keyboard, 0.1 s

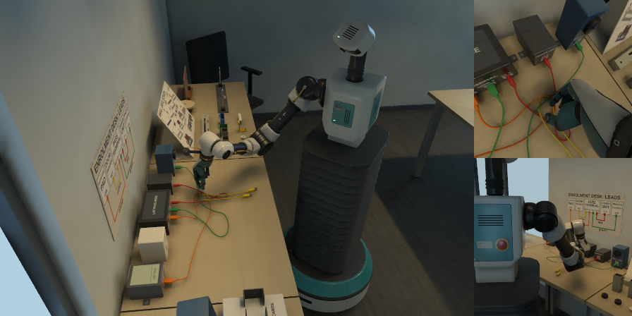R -172 978 1180, 9 88 -46, -51 44 74, 7, tips 15 31 124, 16 62 125, 7 44 74, -10 40 66, -21 39 59. Base. Camera 1048, -1 58 82, 100 1 0

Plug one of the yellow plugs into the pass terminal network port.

> d5 s1 q4 l1 x1
